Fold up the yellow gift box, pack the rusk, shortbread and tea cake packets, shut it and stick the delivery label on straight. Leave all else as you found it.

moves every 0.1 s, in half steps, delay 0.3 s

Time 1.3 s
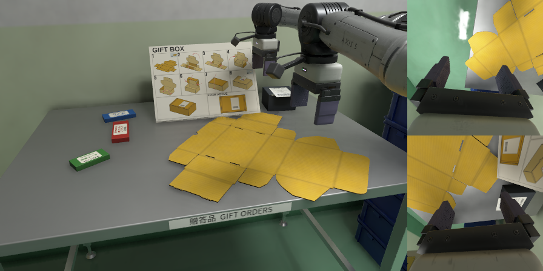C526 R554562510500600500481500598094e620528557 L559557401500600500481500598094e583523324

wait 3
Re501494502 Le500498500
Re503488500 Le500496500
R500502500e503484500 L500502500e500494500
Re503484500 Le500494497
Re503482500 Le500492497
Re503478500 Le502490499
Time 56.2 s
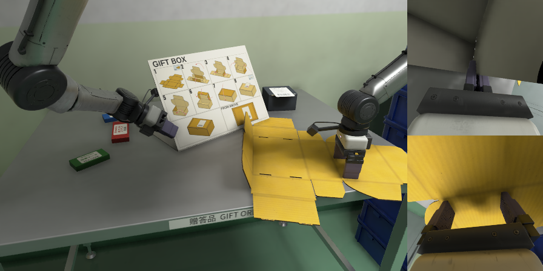C526 R601611432501600500516500599094e660510442 L479598465578560515553448433003e421530390

L530506482493498495500
L530506482
L530504482
L531504484492498497500
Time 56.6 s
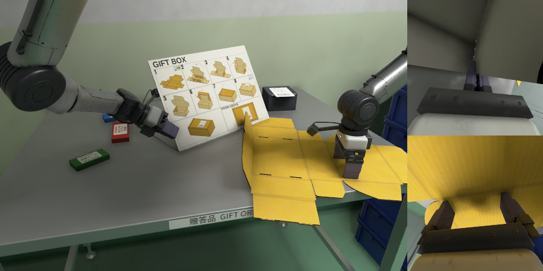C526 R601611432501600500516500599094e660510442 L480598464578560516554448434003e421530388

L531504484
L530506482493498495500
L530506482
L531506484493498495500
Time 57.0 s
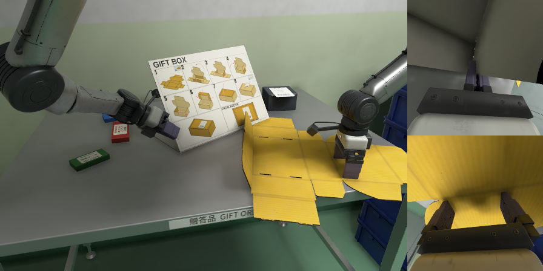C526 R601611432501600500516500599094e660510442 L481598463578560517555448434003e421530387

L531504484
L531504484493498495500
L531504484
L531506484493498495500
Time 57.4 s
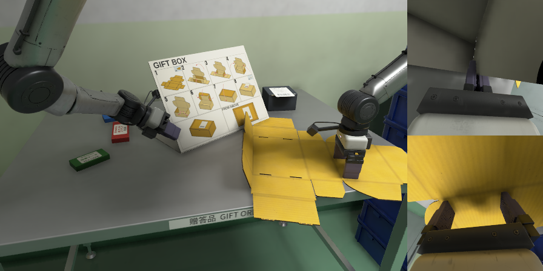C526 R601611432501600500516500599094e660510442 L481598462578560518556448435003e421530386

L531506484
L531504484493498495500
L531504484
L531504484493498495500
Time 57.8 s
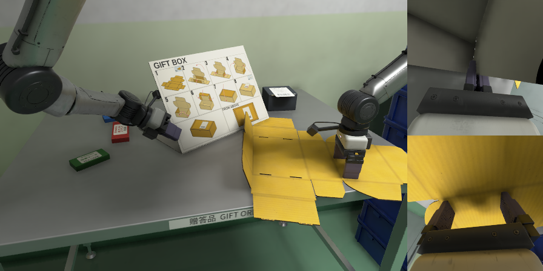C526 R601611432501600500516500599094e660510442 L482598461577560519556448436003e421530385

L532506482493498495500
L532506482493498495500
L532504482493498495500
L532504482493498495500
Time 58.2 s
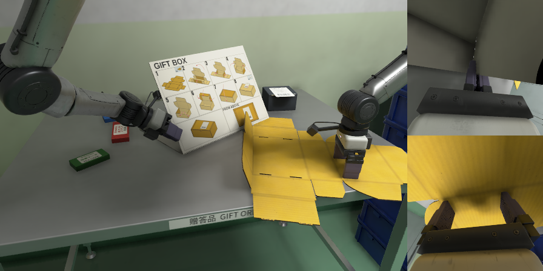C526 R601611432501600500516500599094e660510442 L483598460577560520557448436003e421530384

L532506482493498495500
L532506482493498495500
L532504482493498495500
L532504482493498495500
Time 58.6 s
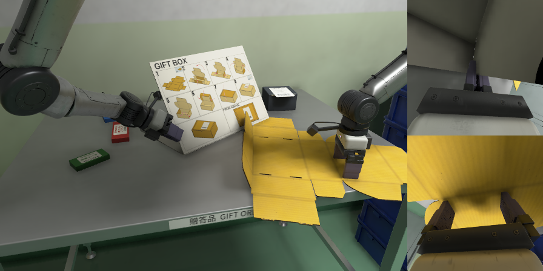C526 R601611432501600500516500599094e660510442 L484598459577560521558448437003e421530383

R499500496500500500500 L497500497500500500500
hold
L497502503
hold
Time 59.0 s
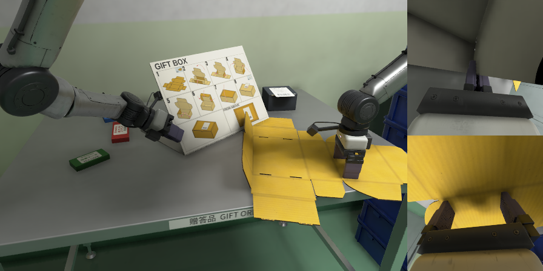C526 R601611432501600500516500599094e660510442 L484598458577560522559448438003e421530382

hold
hold
R499508498
R500514497
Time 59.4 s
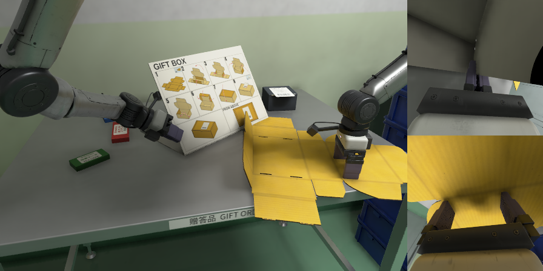C526 R601611431501600500516500599094e660510442 L484598458577560522558448437003e421530382

R499518496
R498522494
R498524494
hold
hold
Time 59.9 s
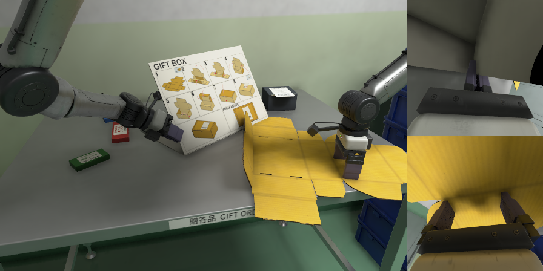C526 R601611431501600500516500599094e660510442 L484598458577560522558448437003e421530382

L506502498
L513502494498498501500
L519500491497498500500
L526500491496498498500
L532502488
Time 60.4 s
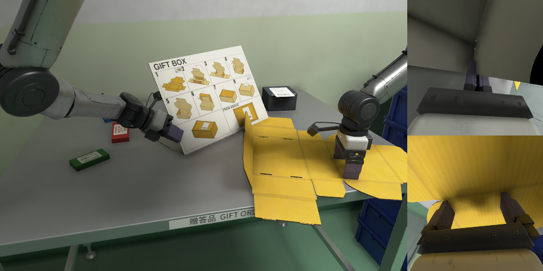C526 R601611431501600500516500599094e660510442 L484598458577560522558448437003e421530382

L538504486
L542504485495498494500
L548506482
L552506481
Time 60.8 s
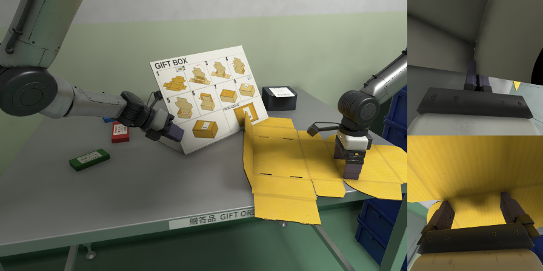C526 R601611431501600500516500599094e660510441 L484597458576561522559449438003e421530381

L557506480493500492500
L552506481
L551506479492498491500
hold
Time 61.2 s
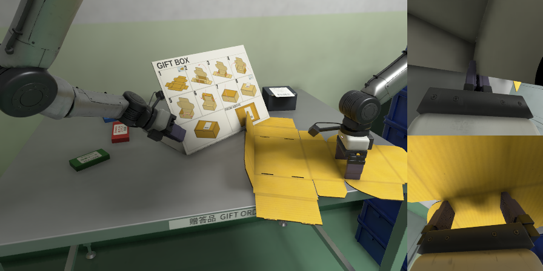C526 R602611431501600500516500599094e661510441 L486597457576561523560449438003e421530381

L550506478
L551506479492500491500
hold
L550506481492500491500
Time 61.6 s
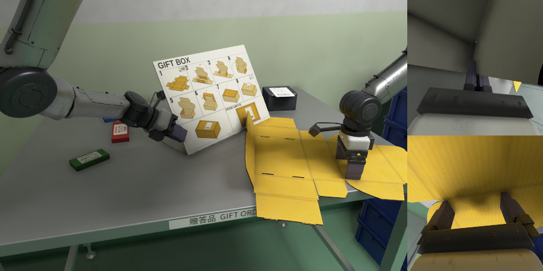C526 R602611431502600500516500599094e661509441 L487597457575561524561450439003e421530380

L551506479
L551506479492500491500
hold
L550508481492500491500
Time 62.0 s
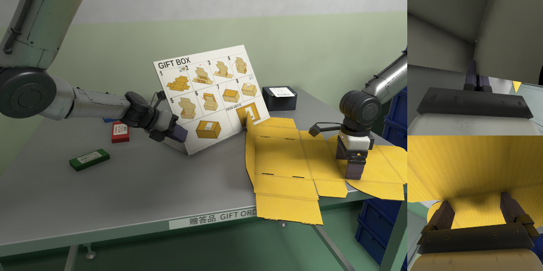C526 R602611431502600500516500599094e661509441 L487597456575561525561450439003e421530380

hold
hold
hold
L545506485
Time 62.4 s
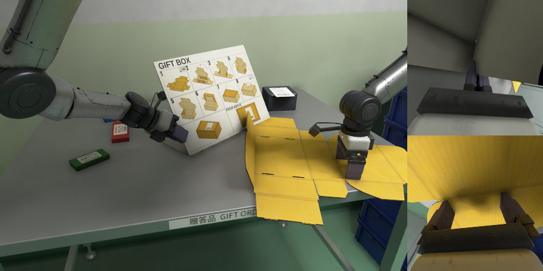C526 R602611431502600500516500599094e661509441 L488597456575561525562450439003e421530379

L542506485
hold
L538506486493500492500
hold
L535506485
L534506487
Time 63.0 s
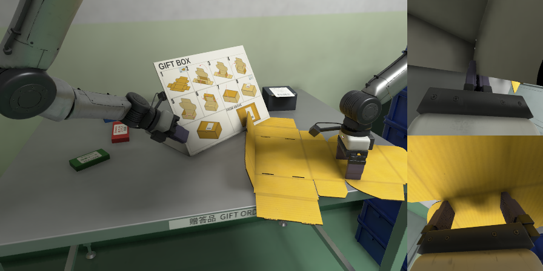C526 R602611431502600500517500599094e661509441 L488597455575561525561449440003e421530379

L532506488
L532504488495500494500
hold
hold
hold
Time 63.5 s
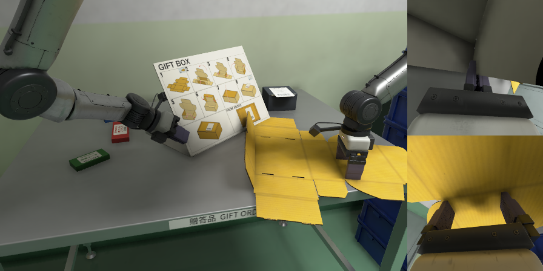C526 R602611431501600500517500599094e661509441 L488597455576560525561448440003e422531379

L531504489
L529504488
L529504488
L529504488495500494500
hold
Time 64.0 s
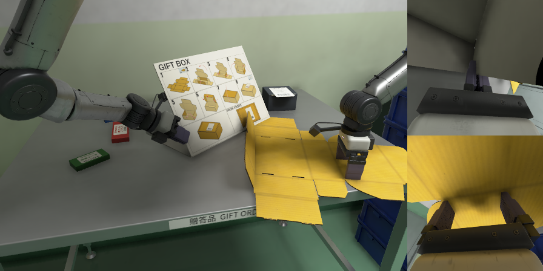C526 R602611431501600500517500599094e661509441 L489597455576560525561448440003e422531378

hold
hold
L531504489493500495500
hold
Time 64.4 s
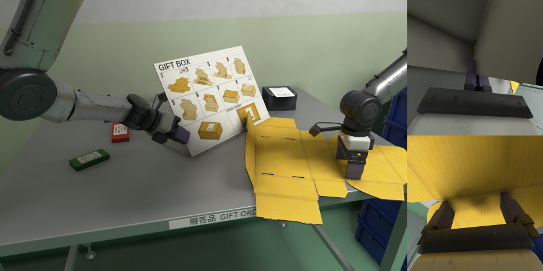C526 R603611431501600500517500599094e661509441 L489597454576560526561448441003e422531378

hold
L528504489
L528504489
L528504489495500494500
L528504489
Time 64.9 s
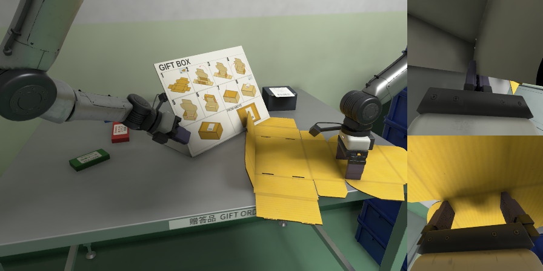C526 R603611431501600500517500599094e661509441 L490597454575560526562448441003e422531378

L528504489
hold
hold
L528504489
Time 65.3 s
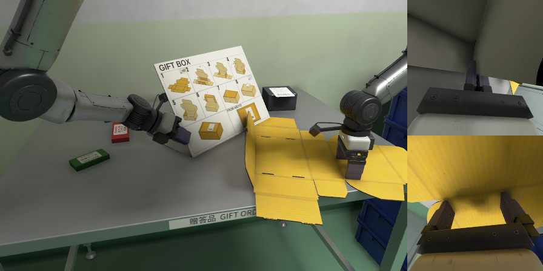C526 R603611431501600500517500599094e661509441 L490597454575560526562448441003e422531377

L528504489493500495500
hold
hold
hold
L526504491
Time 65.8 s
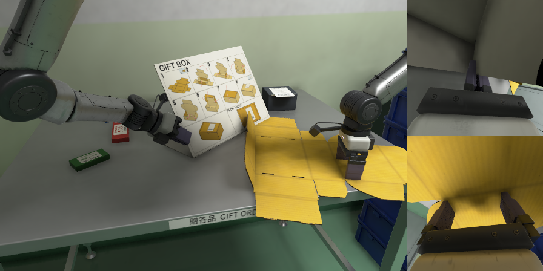C526 R603611431501600500517500599094e661509441 L490598453575560527562448441003e422531377

hold
L526502491493500495500
hold
L525504489
hold
L525504489
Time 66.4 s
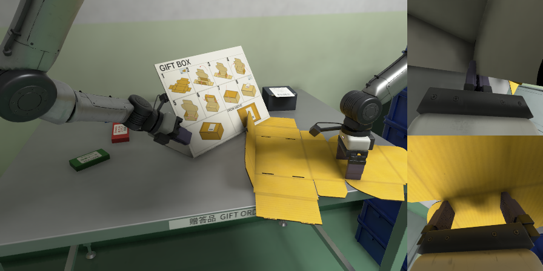C526 R603611431501600500517500598094e661509441 L490597453575560527562448442003e422531377

hold
L526504491495500497500
hold
L526504491
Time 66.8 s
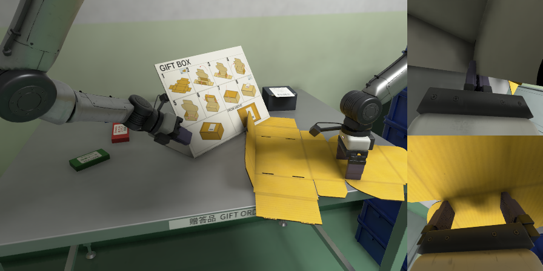C526 R603611431501600500517500598094e661510441 L491597453575560527563448442003e422531377

hold
L525504489
L525504489495500494500
hold
hold
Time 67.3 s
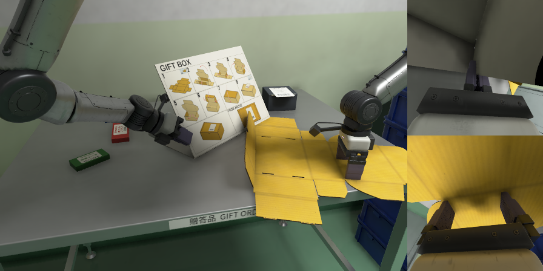C526 R603611431501600500517500598094e661509441 L491597453575560528563448442003e422531376

L526502491
hold
hold
L525504489495500497500
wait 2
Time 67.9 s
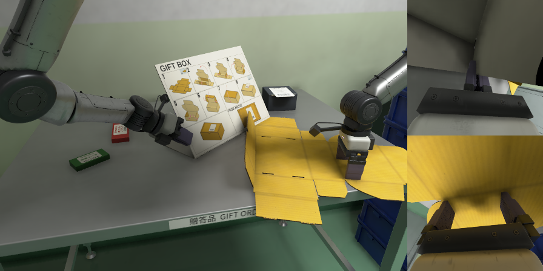C526 R603611431501600500517500598094e661509441 L491598452575560528563448443003e422531376

L525504489
L525504489493500495500
hold
hold
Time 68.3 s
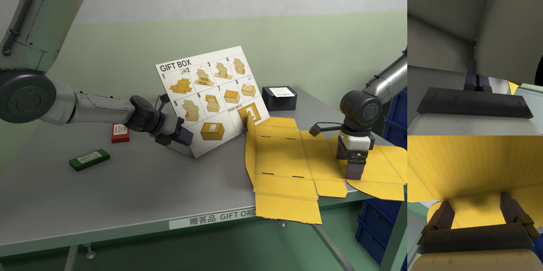C526 R603611431501600500517500598094e661510441 L492598452575560528563448443003e422531376

hold
hold
L523502490
L523502490495500497500
L516502494
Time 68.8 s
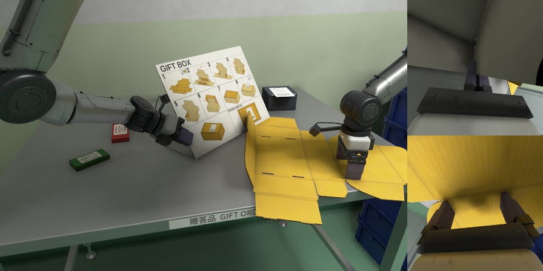C526 R603611431501600500517500598094e661510441 L492598452575560529564448443003e422531375

L513502494
hold
L513504494496502498500
L512504492
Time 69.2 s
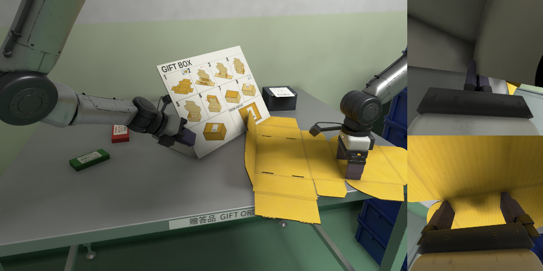C526 R603611430501600500518500598094e661510441 L494598451575559530564447444003e423531375

hold
L510504494
L510504494496502498500
hold
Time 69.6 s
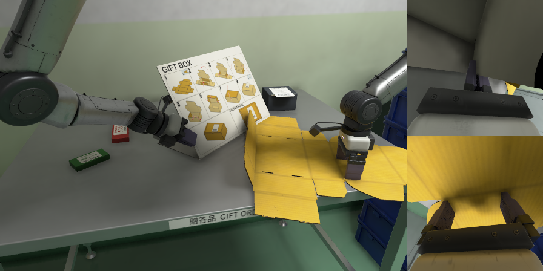C526 R603611430501600500518500598094e661510441 L494597451575559530564447445003e423531374

hold
L510504494
hold
L509504492496500498500
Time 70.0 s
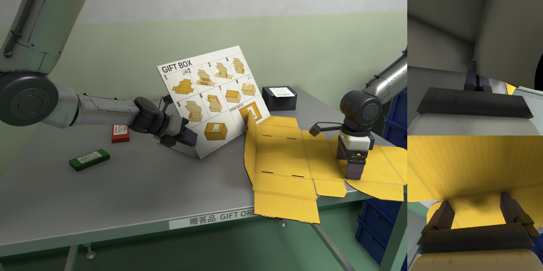C526 R602611430501600500518500598094e661510441 L495597451575559530564446445003e423531374

hold
L509504492
L510504494
L510504494
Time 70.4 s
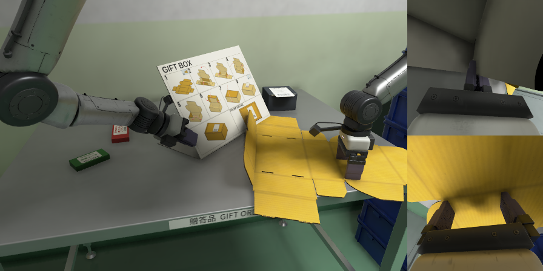C526 R602611431501600500518500598094e661510441 L495597450575559530564446445003e423531374

L509504492
L511504491
hold
L511504491496500498500
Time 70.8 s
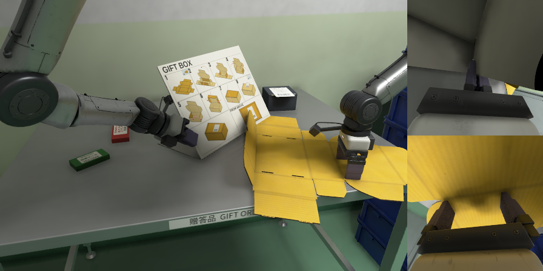C526 R602611431501600500518500598094e661510441 L495597450575559530565446446003e424531374

hold
L511504491
hold
L511504491
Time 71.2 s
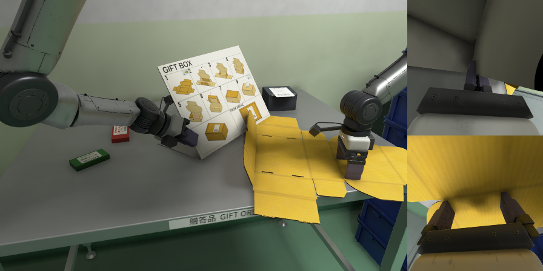C526 R602611431501600500518500598094e661510441 L496597450574559531565447446003e424531374

L512504490
hold
L512504490496500498500
hold
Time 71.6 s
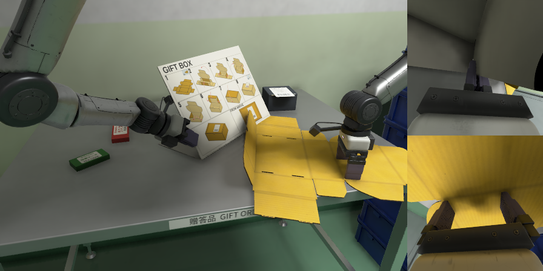C526 R602611431501600500518500598094e661510441 L496597450574559531565447446003e424532373

L514504488
hold
hold
L516504488497500497500
hold
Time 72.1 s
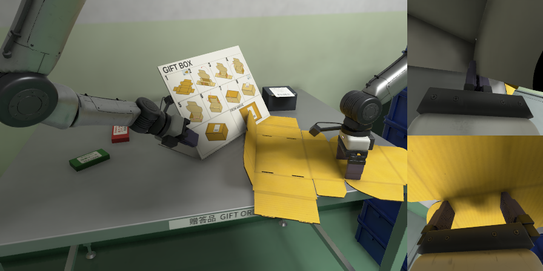C526 R602611431501600500518500598094e661510441 L496597450574560531565447446003e424532373

hold
L516502488
L518504487496498498500
hold
L518504487
L518502487
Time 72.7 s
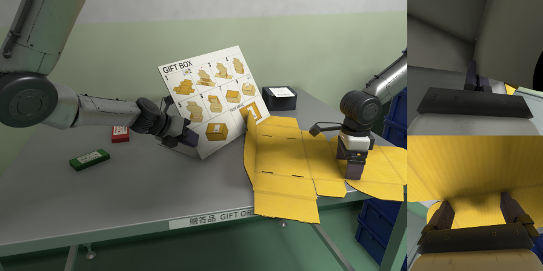C526 R602611431501600500518500598094e661510441 L496598450574560531566447446003e424532373

L518502487
hold
L518504487
L521502487496498495500
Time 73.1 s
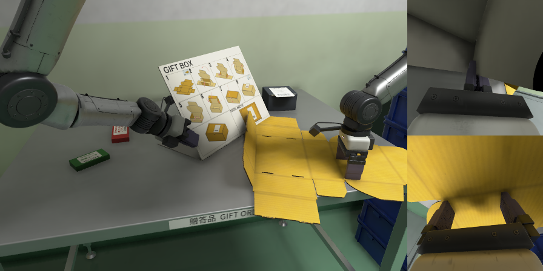C526 R602611431501600500518500598094e661510441 L496597449573560532567448447003e424532373

hold
L521502487
hold
L521504487
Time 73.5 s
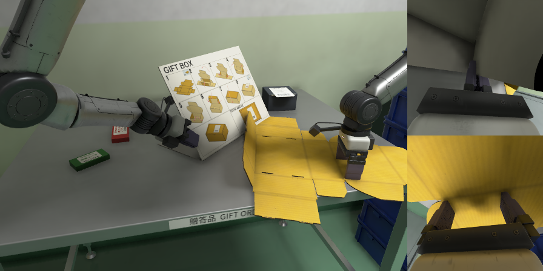C526 R602611431501600500518500598094e661510441 L496598449573561532567448447003e424532372

L521502487
L522502486
hold
L522502486496498493500
hold
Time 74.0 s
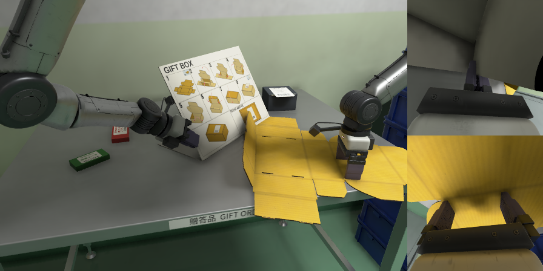C526 R602611431501600500517500598094e661510441 L496598449573561533567448447003e424532372

L524502487
L524502487
hold
L525502486495498494500
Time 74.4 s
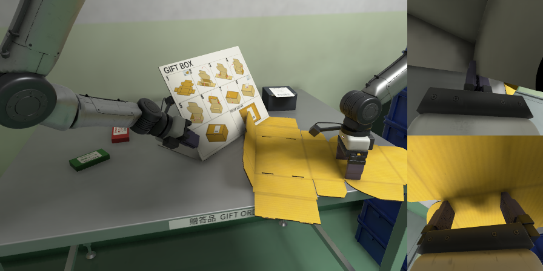C526 R602611431501600500517500599094e661510441 L496598448572561533567448448003e424532372

hold
L525500486496498493500
L525502486496498493500
hold
L526502488
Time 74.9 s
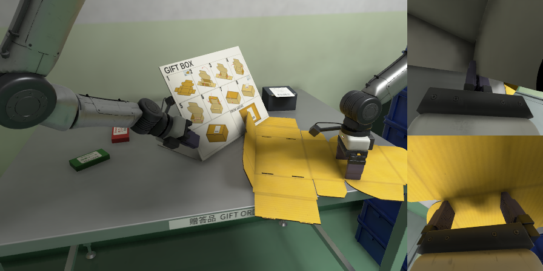C526 R602611431501600500517500599094e661510441 L497598448572561533568448448003e424532371

L526500488496496493500
L528500486
hold
hold
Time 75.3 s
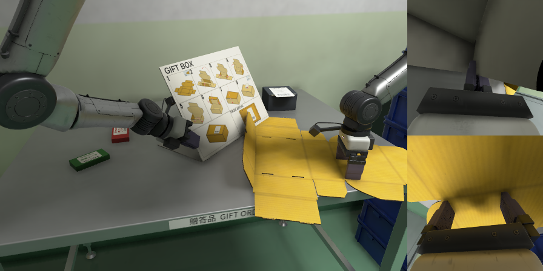C526 R602611431501600500517500599094e661510441 L497598448572561534568449448003e424532371

L526500488
L528500486
hold
hold
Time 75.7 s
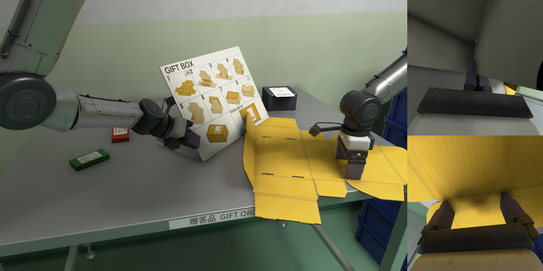C526 R602611431501600500517500599094e661510441 L497598447571561534569449449003e425532370

hold
hold
L528502489495498491500
hold
L529502488
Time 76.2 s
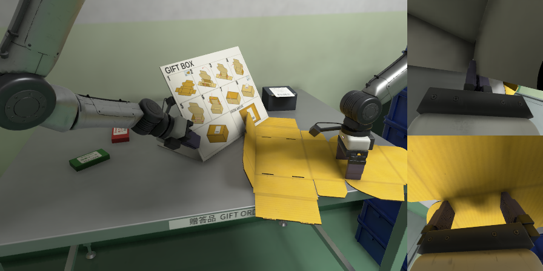C526 R603611431501600500517500599094e661510441 L497598447571561534569449449003e425532370

L529502488495496491500
L531502487
hold
L532500488
L532502488
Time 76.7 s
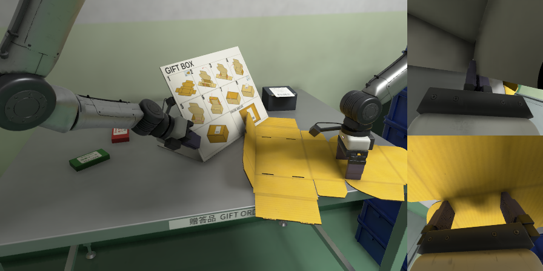C526 R603611431501600500517500599094e661509441 L497598447571561535569449449003e425532370

L532502488
L532502488495498491500
L534502487
hold
